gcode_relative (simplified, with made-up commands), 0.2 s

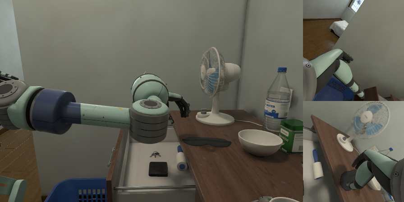R 383 -704 302, -10 -33 -94, 55 -80 22, 50, tips 15 14 124, 21 79 125, 4 79 125, -13 80 121. L 594 94 449, 28 -89 -35, -89 -37 25, 96, tips 15 12 123, 21 -106 124, 4 -106 125, -13 -107 122. Camera -473 -559 593, 97 -4 -24, -4 -100 0

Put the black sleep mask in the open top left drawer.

T1 G91 G1 X-11.7 Y-45.0 Z2.6 A1.5 B3.5 C3.6 S49.6
